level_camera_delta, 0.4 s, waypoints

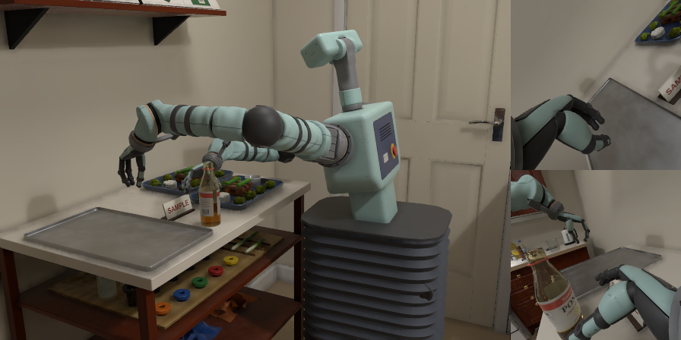R -164 419 1440, 27 50 -82, -95 0 -31, 81, tips 13 -10 103, 20 89 104, 5 90 105. L -323 350 1266, 0 100 0, 85 0 -53, 18, tips 13 -24 105, 21 -54 106, 5 -54 106. Base. Camera 508, -1 25 97, 100 2 0

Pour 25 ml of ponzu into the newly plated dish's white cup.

R507506479t500500500 L500500500500500500499t500499500i500500500m500500500 B500500500
